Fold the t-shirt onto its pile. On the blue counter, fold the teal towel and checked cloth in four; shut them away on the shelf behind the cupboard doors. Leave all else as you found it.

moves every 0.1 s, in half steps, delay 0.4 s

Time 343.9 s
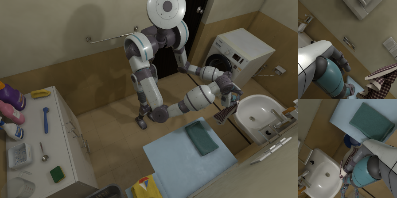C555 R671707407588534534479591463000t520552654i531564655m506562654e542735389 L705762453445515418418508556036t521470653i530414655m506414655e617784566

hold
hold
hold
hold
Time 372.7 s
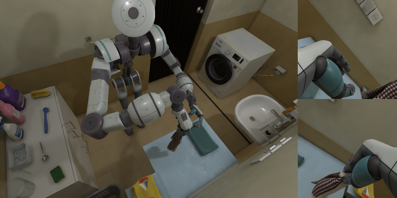C555 R566708350500600501548501413000t519552653i531563655m506563654e447685338 L609767389444509418418505557036t521470653i530414655m506414655e586770558

L500500500502500499500e500500500
hold
hold
hold
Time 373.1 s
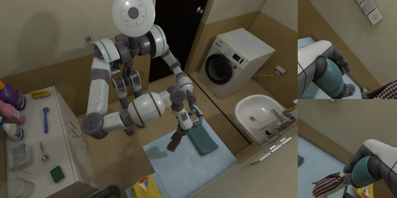C555 R566708350500600500548500412000t519552653i531563655m506563654e447684338 L608768390444509418418505557036t521470653i530414655m506414655e586770558

L500502500
hold
hold
hold
hold
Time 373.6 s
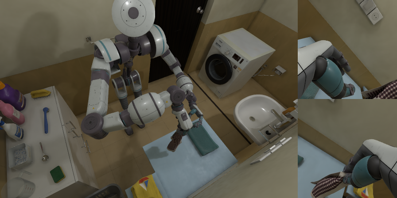C555 R566708350500600500548500412000t519552653i531563655m506563654e447684338 L608768390444510418418505557036t521470653i530414655m506414655e586770558

hold
hold
hold
hold
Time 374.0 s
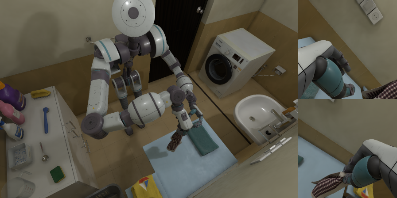C555 R566708350500600500548500412000t519552653i531563655m506563654e447684338 L608768390444510418418505557036t521470653i530414655m506414655e586770558

hold
hold
hold
hold
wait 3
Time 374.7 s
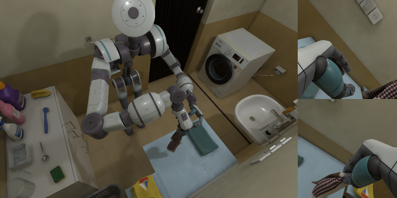C555 R566708350500600500548500412000t519552653i531563655m506563654e447684338 L608768390444510418418505557036t521470653i530414655m506414655e586770558

hold
L499500492500502500500t500496500i500502500m500503500
L496502484500506500500m500501500
L495502476501510497500t501488498i500507499m500504499
L495502470501514497500t500498500i500502500m500502500
L495502464501516497500t501494498i500504499m500503499
L494502462501516497500t500504501i500499501m500501501
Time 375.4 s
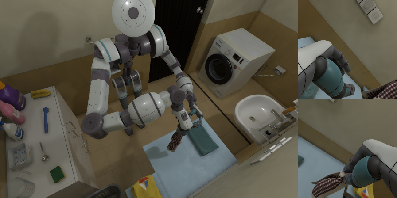C555 R566708350500600500548500412000t519552653i531563655m506563654e447684338 L608768389443510418418505558034t521469653i530415655m506415655e586770558

L493502460503516497500
L493502460503516497500
L493504460501518497500
L491506460502518499500
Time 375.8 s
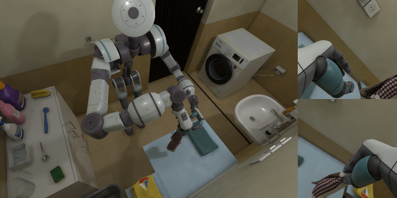C555 R566708350500600500548500412000t519552653i531563655m506563654e447684338 L607769382435512425425506565023t522462652i529419654m506418654e586773550

L489504459503516497500
L486502456503516497500
R500500500 L479504457501514497500
L476504458501512497500
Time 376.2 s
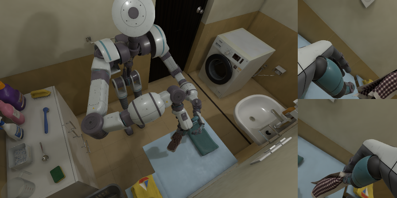C555 R566708350500600500548500412000t519552653i531563655m506563654e447684338 L605769375427513433433506574027t522466653i529418655m506418655e589775539

L472506461501510497500e512496459
L474504465502510499500e511494462
L479502474502508499500e506496470
L486500480501506497500
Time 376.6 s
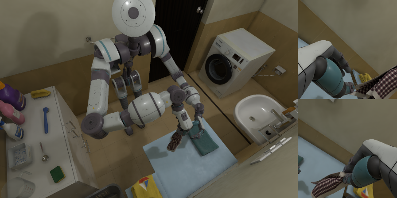C555 R566708350500600500548500412000t519552653i531563655m506563654e447684338 L601770366420515442442506581028t522466653i529418655m506418655e591775527

L492502490
hold
hold
hold
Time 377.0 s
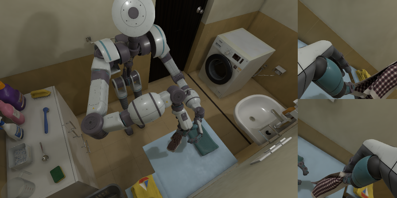C555 R566708350500600500548500412000t519552653i531563655m506563654e447684338 L596771359417516447448506585028t522466653i529418655m506418655e593775519

hold
L496502495
L490502491
L484502485
L480504482
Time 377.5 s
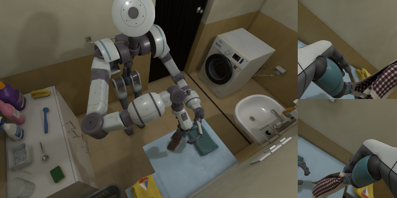C555 R566708350500600500548500412000t519552653i531563655m506563654e447684338 L596771359416517448448506585028t522466653i529418655m506418655e593775517

L477506479
L475506479501500502500
L473504480
L473504480
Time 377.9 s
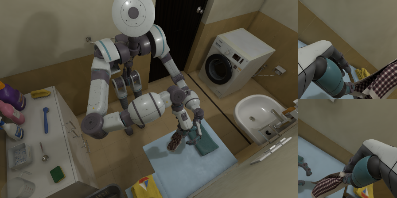C555 R566708350500600500548500412000t519552653i531563655m506563654e447684338 L593772357416517448448506585028t522466653i529418655m506418655e592775516

L474504482
L477504483
L481504488
L486502490
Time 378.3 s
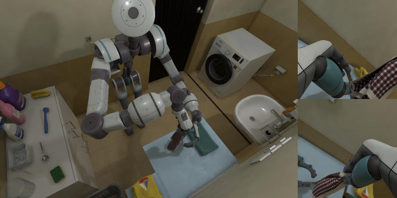C555 R566708350500600500548500412000t519552653i531563655m506563654e447684338 L588773352416516448448505586028t522466653i529418655m506418655e591776512

L492502495
hold
L500500500
hold
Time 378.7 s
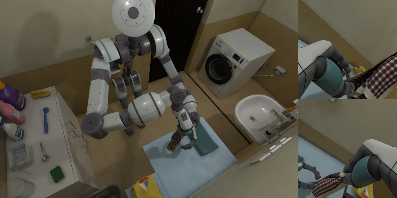C555 R566708350500600500548500412000t519552653i531563655m506563654e447684338 L584773349416516448448505585028t522466653i529418655m506418655e589777510

hold
hold
hold
L500498500
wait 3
Lt500496500i500505500m500505500
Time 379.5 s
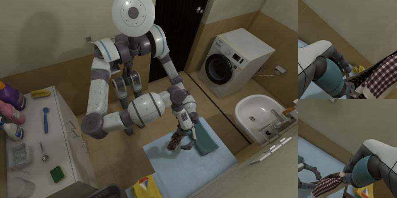C555 R566708350500600500548500412000t519552653i531563655m506563654e447684338 L583774349416516448448505585028t522466653i529418655m506418655e588777509

Lt500494500i500507500m500506500
Li500507500m500506500
Lt500495499i500507499m500507499
Lt500495500i500507500m500506500
Li500506500m500506500
Lt500497500i500506500m500506500
